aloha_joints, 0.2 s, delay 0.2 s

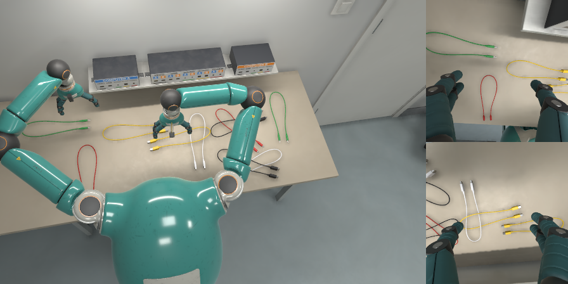R joints 132 59 -66 121 116 -97 9, 369 -71 204, 1 -1 -100, 6 100 -1, 119, tips 0 -69 146, 12 67 147, -12 67 147. L joints 135 81 -88 93 -69 95 -45, 534 284 203, 1 -2 -100, 7 -100 2, 119, tips 0 69 146, 12 -67 147, -12 -67 147. Torso joints 354. Base. Camera -239 -7 1347, 42 -17 -89, -19 -98 10
[2.349, 1.414, -1.535, 1.625, -1.209, 1.667, -0.777, 0.94, 0.000, 0.069, 0.146, 0.012, -0.067, 0.147, -0.012, -0.067, 0.147, 2.298, 1.027, -1.148, 2.116, 2.023, -1.696, 0.154, 0.94, 0.000, -0.069, 0.146, 0.012, 0.067, 0.147, -0.012, 0.067, 0.147, 0.354, 0.000, 0.000, 0.000]

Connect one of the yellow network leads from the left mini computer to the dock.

[2.335, 1.318, -1.571, 1.783, -1.214, 1.458, -0.120, 0.71, 0.000, 0.056, 0.146, 0.012, -0.049, 0.147, -0.012, -0.049, 0.147, 2.278, 1.048, -1.247, 2.117, 1.931, -1.676, 0.475, 0.71, 0.000, -0.056, 0.146, 0.012, 0.049, 0.147, -0.012, 0.049, 0.147, 0.354, 0.000, 0.000, 0.000]
